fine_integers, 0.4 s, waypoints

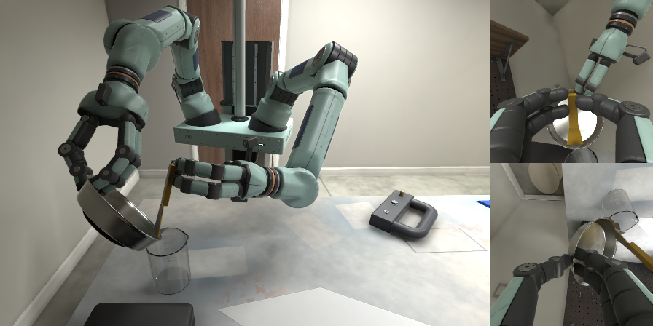R 903 48 210, 70 12 -70, -24 97 -7, 0, tips 0 -10 176, 15 10 177, -15 12 178. L 846 162 217, 64 -69 33, -66 -71 -22, 9, tips 0 18 158, 15 -13 160, -15 -14 160. Camera 1185 387 411, -87 -26 -42, -28 96 0
90322,4796,20986,-3139,23292,407,0,0,-1050,17579,1517,963,17739,-1517,1192,17832,84624,16203,21697,13621,-7979,21373,879,0,1763,15823,1517,-1339,16005,-1517,-1392,16045

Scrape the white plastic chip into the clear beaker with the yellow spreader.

90287,4782,21160,-3087,23246,493,33,0,1342,16314,1517,-1202,16622,-1517,-1912,16031,83581,17048,22031,13578,-7924,21346,0,0,10,14563,1517,-34,15233,-1517,-144,15339
